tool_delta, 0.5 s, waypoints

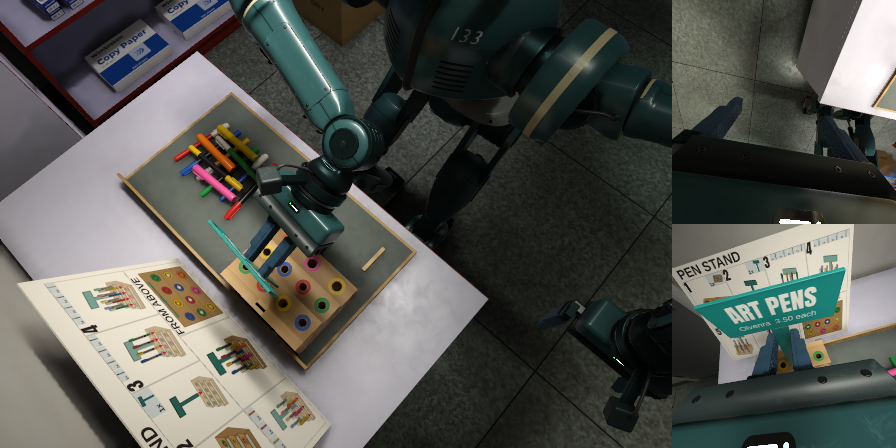R -117 575 157, -62 57 -54, -66 -1 75, 19. L 329 636 44, 0 100 0, -72 0 69, 110. Base. Camera 824, -2 94 35, 100 2 0

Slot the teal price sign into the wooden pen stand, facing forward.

R519491529508508496481 L500500500 B500500500
